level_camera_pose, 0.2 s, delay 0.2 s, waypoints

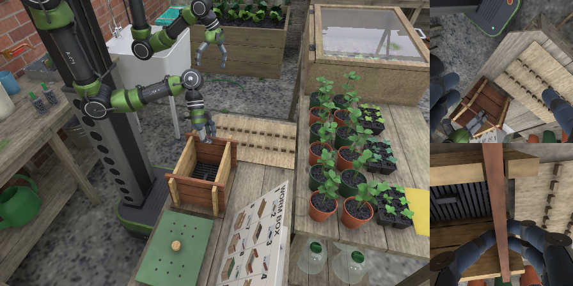R -50 697 715, 29 96 -1, 23 -7 97, 7, tips 0 -12 145, 12 11 146, -12 12 146. L -44 561 1052, -18 92 -35, 92 28 27, 100, tips 0 59 146, 12 -58 147, -12 -58 147. Base. Camera 864, -3 71 70, 100 4 0
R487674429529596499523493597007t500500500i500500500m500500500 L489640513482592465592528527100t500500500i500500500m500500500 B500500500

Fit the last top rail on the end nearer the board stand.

R487674429528596499523494597016t500495501i500505501m500505500
